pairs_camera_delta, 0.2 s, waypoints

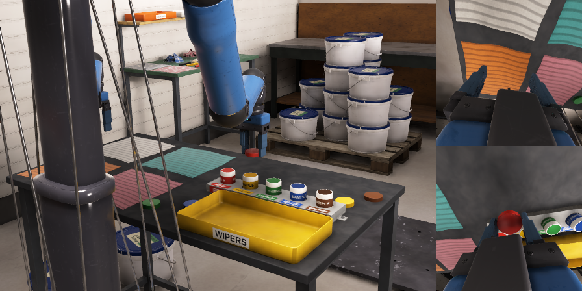R 111 17 1701, 3 95 30, 80 15 -57, 52. L -426 -71 1916, 3 95 30, 80 16 -58, 94. Base. Camera 1485, -3 -95 -30

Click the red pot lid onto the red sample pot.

R: position x=-34 y=+4 z=-16 rotation rx=-0.3 ry=-0.1 rz=+0.1 grip=-10 | L: position x=+0 y=+0 z=+0 | base forward=+0 left=+0 turn_left=+0.0
